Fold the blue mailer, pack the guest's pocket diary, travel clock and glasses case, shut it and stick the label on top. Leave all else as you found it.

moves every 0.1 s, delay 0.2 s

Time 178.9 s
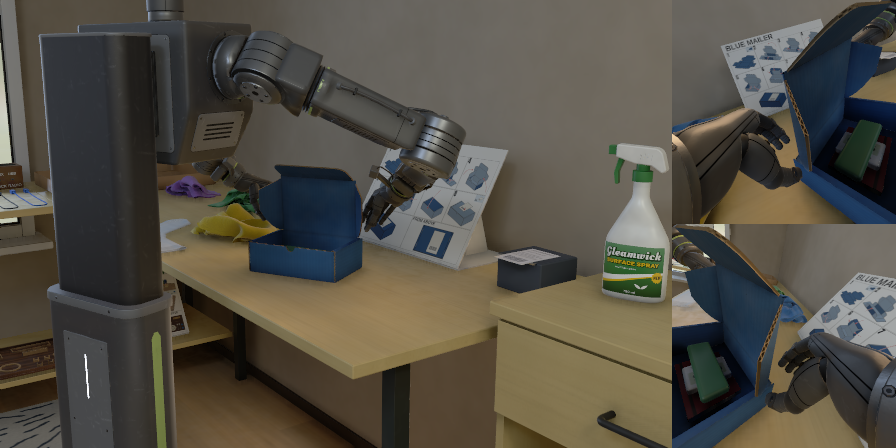C511 R521585676448585512502487599039t513513605i518565605m504565605r489566602l477567591e544533574 L462585704541585467423513438038t513486604i518435605m503435605r489435603l477434592e371502707

R504485493503523520500e504488479 L492485499486476486500
R495487498502520516500e505486488 L500486495489480488500
R486489503502514511500e507483499 L510489490492486491500
R479491507502507506500e507484508 L518492487
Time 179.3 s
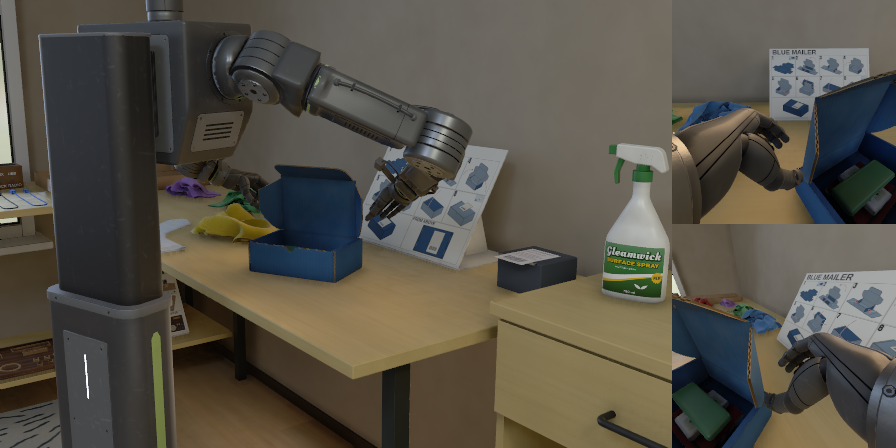C511 R523578674436569533534488593040t513513605i518565606m504565605r489566602l477568592e545529567 L460578704565570469447512416040t512487604i518435605m503435605r489434603l477432592e361506704

R476494509501502503500e503494511 L522496486
R474497510e497509509 L523498486
R475499510e493519506 L522499486
R476500509t503500500e491522505 L521500486t503500500
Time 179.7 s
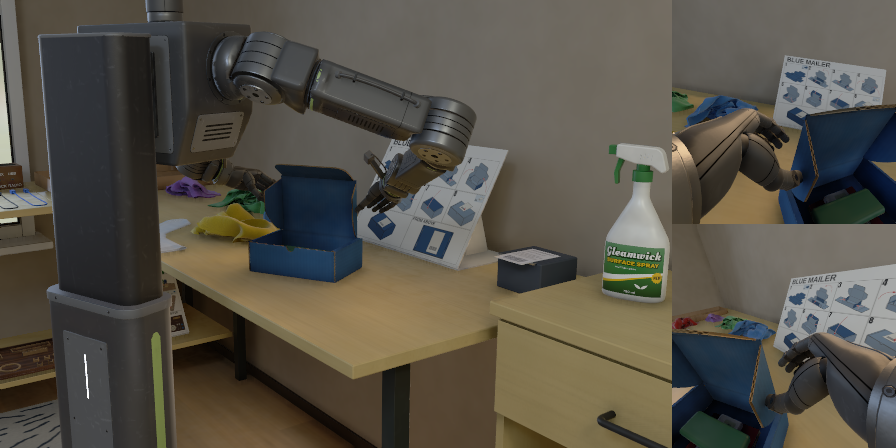C511 R516575677434564540543489589040t511513604i518565606m504565605r489566602l477568592e546527569 L466575701571564472456510411040t511487604i518435605m503435605r489434603l477432592e368507706

R479500508 L518500487t503500501
L511501492t504500501
R494501502 L505501496t503499501
Rt503500501
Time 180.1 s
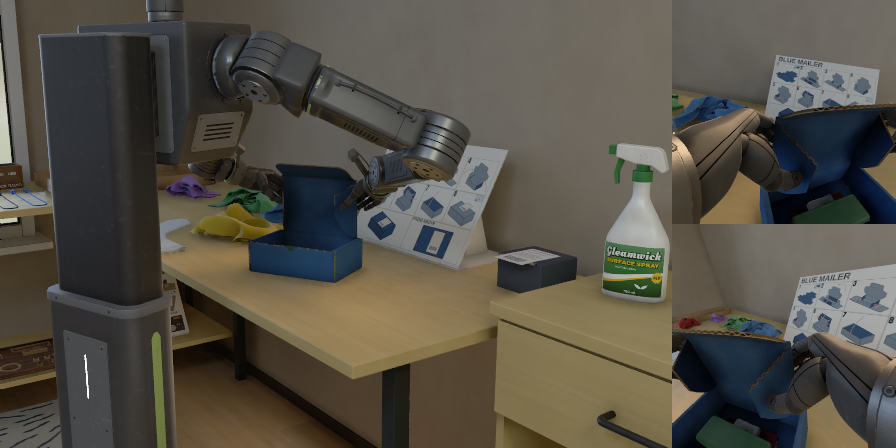C511 R508575680434564539543490590040t512513604i518565606m504565605r489566602l477568592e543534571 L474575696571564472455511411041t512488604i518435605m503435605r489434603l477432592e376508708

Lt502499500
L499501499
Rt502501500
Rt501500500i500496500m500496500r500497500l500496500 Lt501499500i500503500m500503500r500504500l500503500
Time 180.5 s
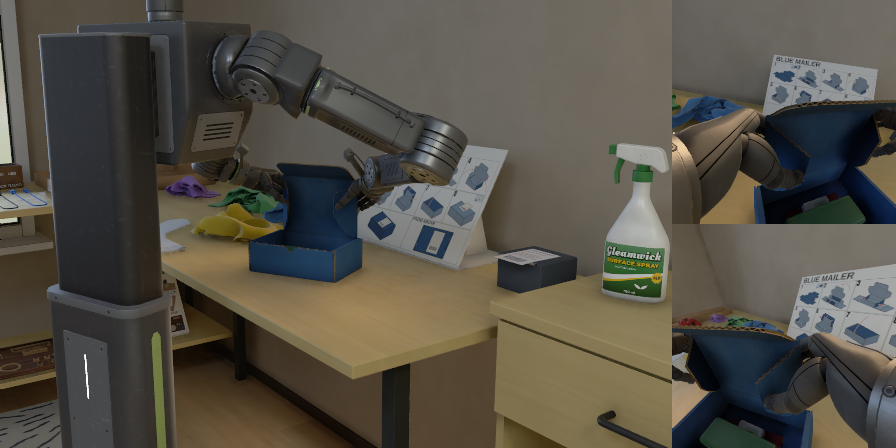C511 R507575680434564540544490589040t513512605i518565606m504565605r489566602l477568592e543534571 L475575696571564472455511411040t513487605i518434605m503435605r489434603l477432592e376508708

R499501501t500500499i500494500m500495500r500495500l500495500 L500501500t500499500i500505500m500505500r500506500l500504500
R500500502m500495500l500495500 L500501501500499500500i500500501l499504500
R500500503i500499500m500495500r500495500l500495500 L500500502t500495499i500501500m500499500r500504500l499504500
R500500503t500501500i500501500m500495500r500495500l500495500 L500500502t501487498i500503499m500499500
R500500503m500494500r500495500l500495500 L500500503t502481496i500508498m500502499r500503499l500502500
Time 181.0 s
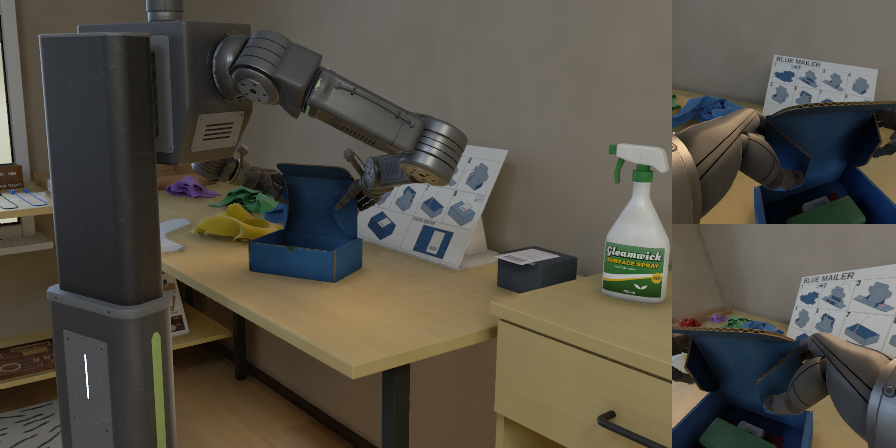C511 R508575681434564540544490589037t512510604i518561606m504561605r489561602l477563592e543534572 L475575696571564472456511411039t512488605i518436606m503438605r489439603l477436592e376508708

R500500503t501507500i500495499m500499499r500495500l500495500 Lt502482496i500509498m500504499r501504499
R501500504t501515498i499491498m500498498 L500500502i500510498m500506499r501505499l500502500
Rt502522496i499489497m500498498 L500500502t500491498i499512498m500506499r500503499l500504500
R500500502t501517497m500497499r500497499 L500500502t500494499l500504500
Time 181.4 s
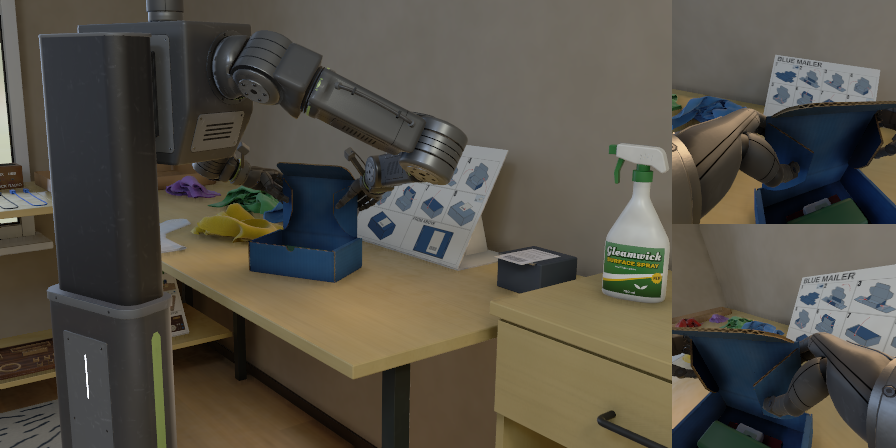C511 R508575682434564539543490589035t512511604i518559605m503558606r489556602l477557592e543534573 L475575697571564472456510411021t513474602i518440605m503440604r490442602l477439592e376508708

Rt501513497i500490498m500495499l500497500 L500500502t499499501i500506499m500502500l500504500
Rt501508499i500489498m500494500l500496500 L500501501500499500500t499502501i500502500r500499501l500504500
Rl500496500 Lt499501501i500502500m500501501
R499501499500499500500t500502500i500492498m500496500l500496500 Lt499499500l500503500
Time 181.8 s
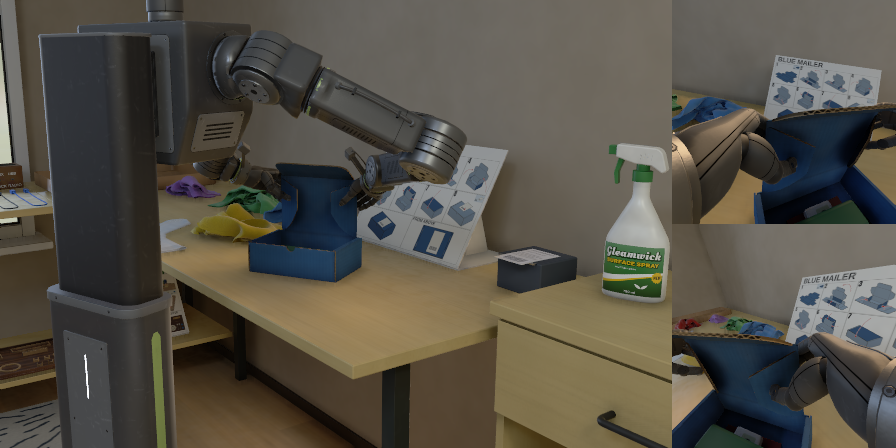C511 R508575683434564540544490589014t513526602i517553604m504553604r489553601l477554592e543534573 L475575698571564472456510411014t513472603i517446604m503444604r489444601l477443592e376507708

Rt499499500i500496499m500498500r500501500l500495500 Lt501496499r500501500
Lt501495499m500502500l500502500
Rt499503500i500495499m500499500 Lt501494499i500502500
Rt500506499 Lt500493499r500501500
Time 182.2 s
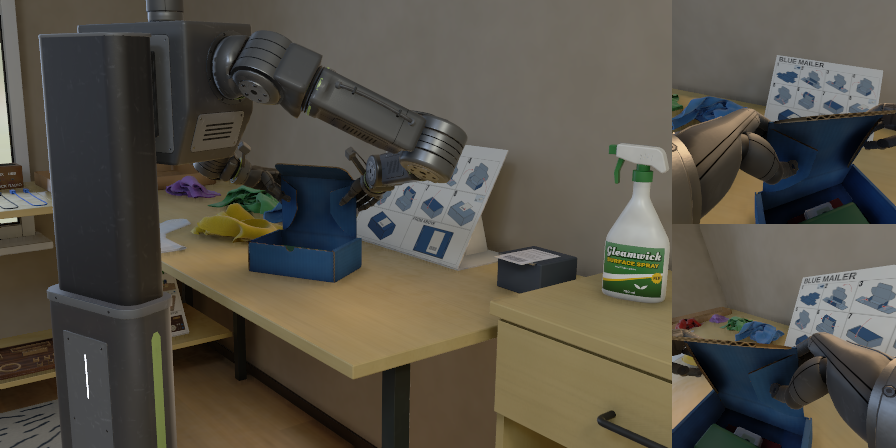C511 R508575683434564539543490590012t513525603i518549604m503550604r489553601l477549592e544533574 L475575698572564473457510410015t513474603i517447604m503445605r489443602l477447592e377508708

Rt500509498i500493498m500498499 Lt500496499m500501500l500501500
Rt500509498m500497499 Lt500496499i500503500m500501500l500502500
Rt500509497i499492497 Lt500496499m500502500r500501500
Rt500505498i499494498 Li500503499
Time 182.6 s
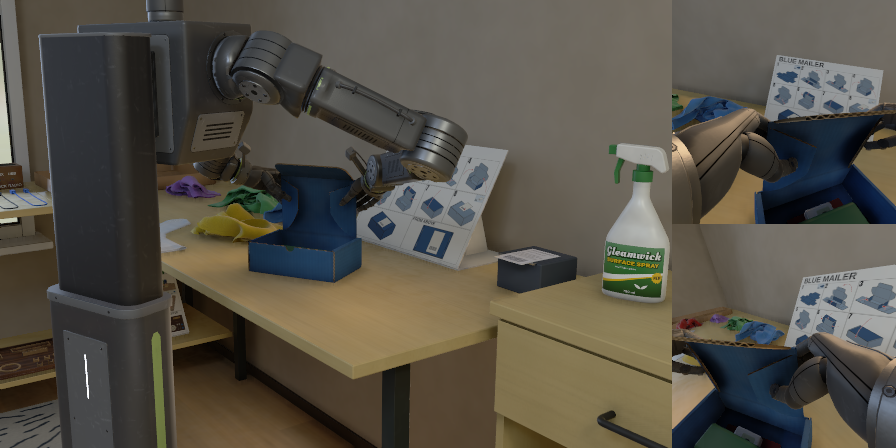C511 R508575683434564539543490590010t513527603i518549604m503549604r489554601l477547592e544533574 L475575698572564473457510410012t513472604i517448605m503447605r489445602l477448592e377508708

Rt499504499i499493498m500497499l500498500 L499500500t500495499l500501500
R499500500 Lm500501500r500501500l500501500
R499500501 L498500501
Rt500507498i500494498m500498500 Lt500495499l500501500
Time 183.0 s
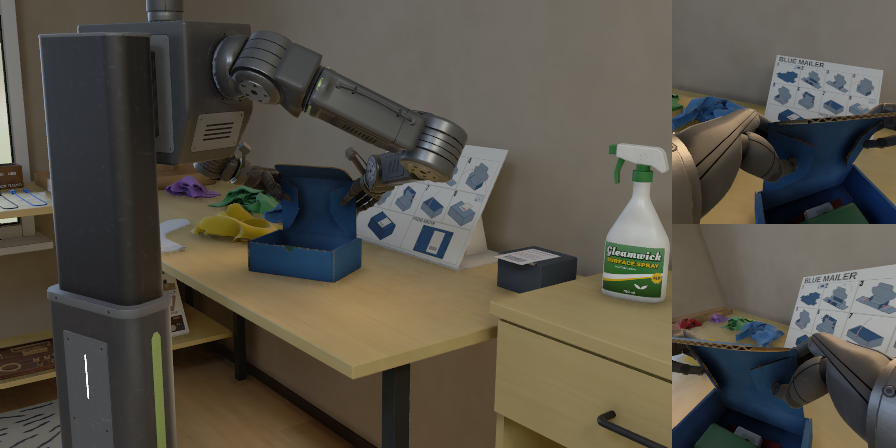C511 R508575683434564539543490590006t513529603i517547604m503547604r489554601l477547592e544534574 L475575698572564473457510410010t513472604i517449604m503448605r489445602l477450592e377508708

Rt500506498i500496499 Li500503500m500501500r500501500
Rt500507498i500495499m500498500l500498500 Lt500493498i500504499m500502499
R498501499501500500500i500494499m500498500 L499501499t500492497i500505499r500501500
R498502498502500499500m500497499 L499502498501500499500t500491497r500501500
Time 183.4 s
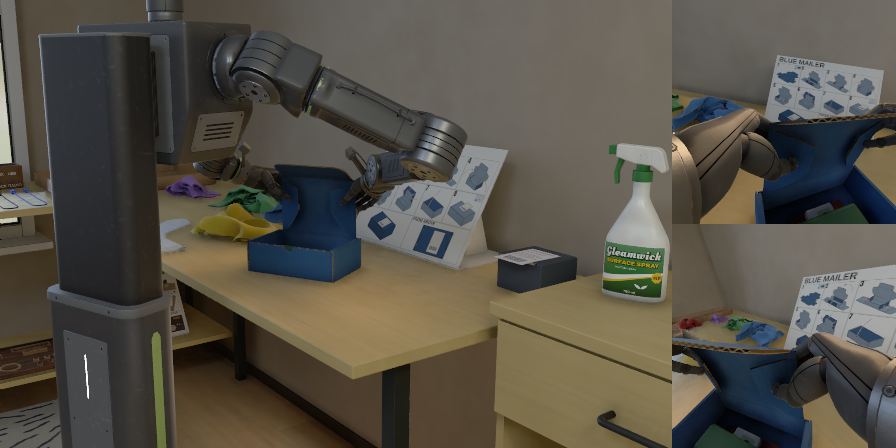C511 R508575683434564539543490590004t513529603i517545604m503546604r489554601l477545592e544534574 L475575699572564473457510410010t513471604i517449605m503449605r489446602l477451592e376507708

R497503496503500498500i500494498l500499500 L498502497503500498500i500505498m500503499l500501500
R496503494505500497500t500508498i499494497m500497499l500499500 L497503494505500497500r500501500
R495504491507500496500t500510497i499493497 L495503492508500496500i500505498r500501500
R494505490510500495500t500512497i499492497m500497499 L494503489510500495500t500493498e491518496
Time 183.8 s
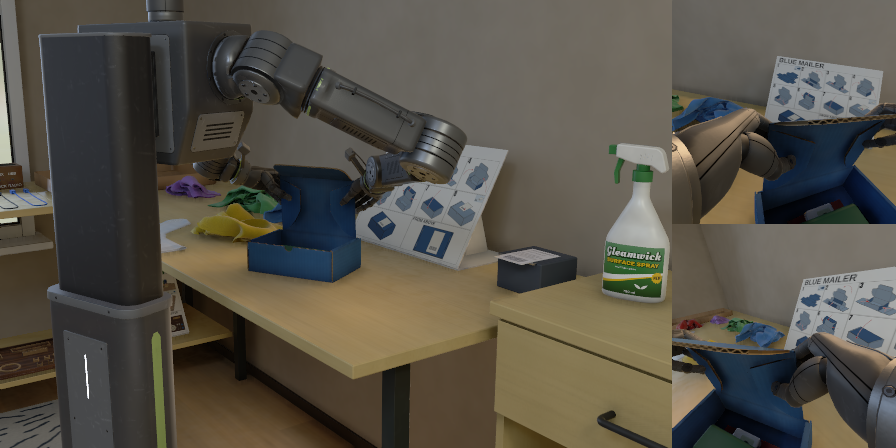C511 R508575683434564541543487589003t513529603i518544605m503544604r489554601l477543592e543535573 L475575698573564474457513411004t513467603i517451604m503450604r490447602l477451592e376509708

R493506488512500494500t500512496r500499500 L494505488512500494500t501492497i500506498m500502499r500502500e491522495
R493507488514500493500t500512496i500491496m501495498l500499500 L493506487514500493500t501490496i500507498m500503499e490525494
R493508488514500493500t500513496i500490496l500498500 L493506488514500493500r500502499e492524493
R494508489512500494500 L494506489512500493500i499508497m500504499r500502499e492522493
